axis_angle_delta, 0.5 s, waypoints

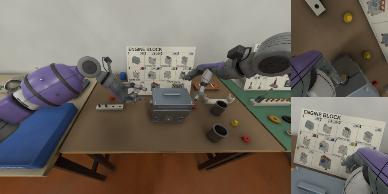R 496 -182 1011, -2 46 -89, 100 -1 -2, 96, tips 15 -21 118, 21 112 122, 4 116 120, -12 116 116. L 498 10 970, -1 -99 -13, 2 -13 99, 21, tips 15 -22 124, 15 -73 125, 6 -43 74, -10 -40 66. Base. Head 0 45. Camera 183 0 1264, 71 0 -71, 0 -100 0

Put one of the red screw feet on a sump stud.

right position: -1.6 2.6 -1.2; rotation: -1.00 -0.08 0.05 9.9; thumb: 0.0 0.0 0.0; index: 0.0 0.4 -0.3; middle: 0.0 0.0 0.0; ring: 0.0 0.0 0.0
left position: 1.7 7.0 0.4; rotation: 0.89 -0.31 -0.33 23.8; thumb: 0.0 0.0 0.0; index: 0.0 0.1 0.0; middle: 0.0 0.0 0.0; ring: 0.0 -0.1 -0.1
base: 0.0 0.0 0.0
head: 0.0 -0.1
